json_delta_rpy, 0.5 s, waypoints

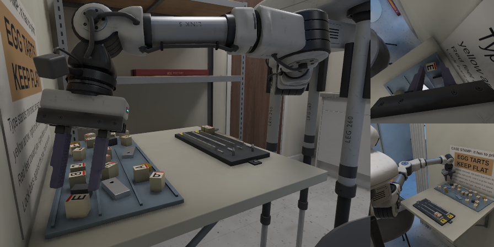R 917 190 59, 25 25 -94, 91 -38 14, 38. Base. Camera 913 515 194, -45 -87 -20, -88 47 -2

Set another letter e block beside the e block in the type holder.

{"arm": {"position": {"x": -1.7, "y": -1.2, "z": -20.7}, "rotation": {"roll": 0.0, "pitch": 0.1, "yaw": 0.2}, "grip": 0.15}, "base": {"forward": 0.0, "left": -0.2, "turn_left": 0.0}}
